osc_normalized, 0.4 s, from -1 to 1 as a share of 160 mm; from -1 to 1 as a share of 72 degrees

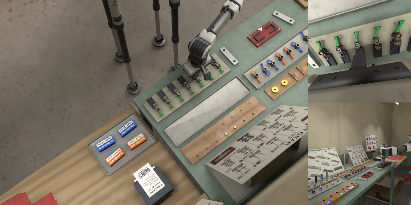R 592 40 896, -1 -1 -100, 22 -97 1, 0. Base. Camera 1161 -326 2236, -36 10 -93, 40 92 -5

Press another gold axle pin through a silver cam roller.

[0.466, 0.004, 0.082, 0.000, 0.000, 0.000, 0.71, 0.000, 0.000, 0.000]
